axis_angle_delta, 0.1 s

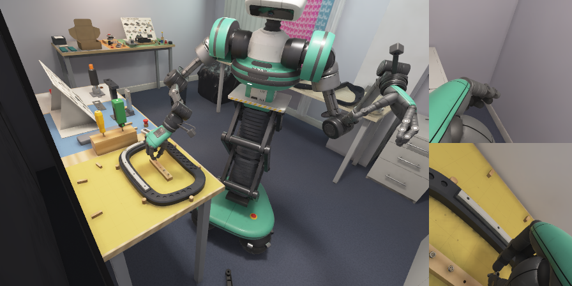R 485 -269 74, -5 -21 -98, 92 -38 4, 0, tips 15 35 124, 16 56 125, 7 43 69, -10 41 61, -22 40 55. L 396 408 397, 64 -49 -59, -61 -80 0, 96, tips 15 12 123, 21 -106 124, 4 -106 125, -13 -107 122, -28 -104 102. Base. Camera 1053 217 656, -76 -31 -56, -43 90 8

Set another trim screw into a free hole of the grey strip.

right position: 2.6 -4.7 1.0; rotation: 0.63 0.77 0.10 0.1; gripper: 0.0; thumb: 0.0 0.2 0.0; index: 0.0 -0.1 -0.1; middle: 0.0 0.0 0.1; ring: 0.0 0.0 0.0; little: 0.1 -0.1 0.0
left position: 0.0 -0.1 0.0
base: 0.0 0.0 0.0
